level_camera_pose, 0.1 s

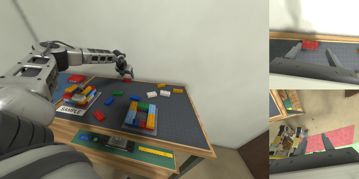R 434 222 -9, 0 100 0, 97 0 -24, 48. L -55 332 631, 20 85 49, 93 -1 -37, 80. Base. Camera 406, 0 59 81, 100 0 0
R608555248500600500597500476048 L486583408520585549593499463080 B500500500

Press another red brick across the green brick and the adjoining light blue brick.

R609556248 L485583412515584553596500472080
